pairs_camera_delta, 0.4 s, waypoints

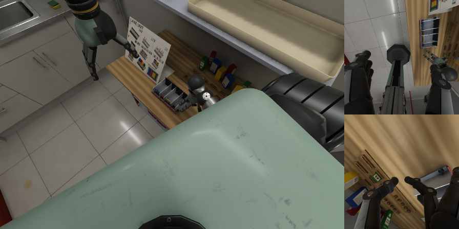R 157 -64 784, 23 33 92, -96 24 15, 13, tips 0 -16 145, 23 103 129, 0 14 147, -23 102 129. L -190 -172 423, 0 41 91, 86 -47 21, 126, tips 0 76 145, 23 -74 147, 0 -74 147, -23 -74 147. Base. Head -31 66. Camera 820, 0 -40 -91

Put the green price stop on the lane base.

R: position x=+84 y=-40 z=+45 rotation rx=-8.4 ry=-18.4 rz=-13.4 grip=+1 thumb thumb_x=+0 thumb_y=-1 thumb_z=+0 middle middle_x=+0 middle_y=+1 middle_z=+0 ring ring_x=+0 ring_y=+0 ring_z=+1 | L: position x=+0 y=+0 z=+0 | base forward=+0 left=+0 turn_left=+0.0
